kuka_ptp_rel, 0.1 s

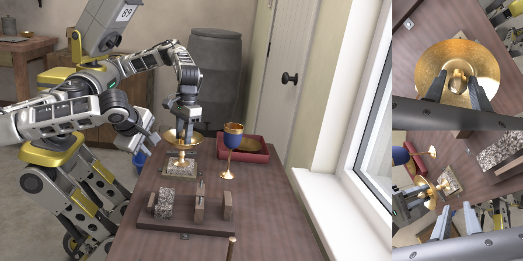R joints 91 109 -75 122 -48 76 -141, 305 -331 167, 29 62 -73, -30 -66 -69, 22. L joints 115 -15 -102 66 120 -84 115, 389 -151 127, 0 0 -100, -61 79 0, 40. Torso joints 239. Base. Camera 430 -1142 550, 0 93 -37, 100 4 9

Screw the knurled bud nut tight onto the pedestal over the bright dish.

L: PTP_REL {A1 1.53, A2 -0.38, A3 -1.93, A4 -0.02, A5 2.35, A6 1.31, A7 10.63}
